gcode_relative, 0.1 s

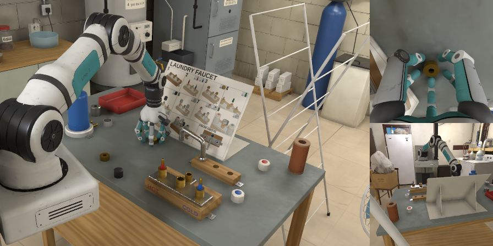R 617 358 867, 0 0 -100, -54 84 0, 55, tips 0 -35 146, 34 -11 147, 21 29 147, -20 28 147, -33 -11 147. Base. Camera -124 -728 1609, 57 69 -45, 79 -61 6

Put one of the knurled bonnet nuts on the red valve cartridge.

G91 G1 X0.0 Y0.0 Z0.0 A0.0 B0.0 C0.0 S44.8
M100 (thumb) 0.0 1.5 0.0
M100 (index) -1.5 0.5 0.0
M100 (middle) -1.0 -1.5 0.0
M100 (ring) 1.0 -1.5 0.0
M100 (little) 1.5 0.5 0.0
